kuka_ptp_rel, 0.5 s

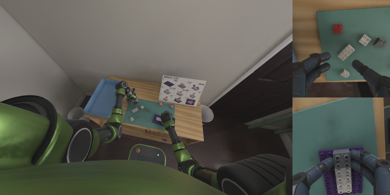R joints -24 -7 87 -26 -51 -137, 438 -102 36, -5 -1 -100, -99 15 5, 29, tips 0 -21 144, 12 25 146, -12 24 146. L joints 10 11 85 39 -105 80, 522 230 148, 1 1 -100, -14 -99 -1, 41, tips 0 30 145, 12 -29 146, -12 -29 146. Torso joints 733. Base. Camera 100 14 984, 51 10 -85, 19 -98 0

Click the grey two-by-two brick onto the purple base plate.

R: PTP_REL {A1 0.04, A2 -1.53, A3 7.94, A4 1.91, A5 -5.55, A6 -3.30}
R: GRIP(37.6)
R: SET_thumb({thumb_x 0.0, thumb_y -6.0, thumb_z 0.9})
R: SET_index({index_x 0.0, index_y 3.0, index_z 0.1})
R: SET_middle({middle_x 0.0, middle_y 3.0, middle_z 0.2})
L: PTP_REL {A1 -8.27, A2 -6.95, A3 9.70, A4 -19.35, A5 -2.90, A6 -45.92}
L: GRIP(41.9)
L: SET_thumb({thumb_x 0.0, thumb_y 2.4, thumb_z 1.6})
L: SET_index({index_x 0.0, index_y -1.2, index_z 0.9})
L: SET_middle({middle_x 0.0, middle_y -1.2, middle_z 0.9})
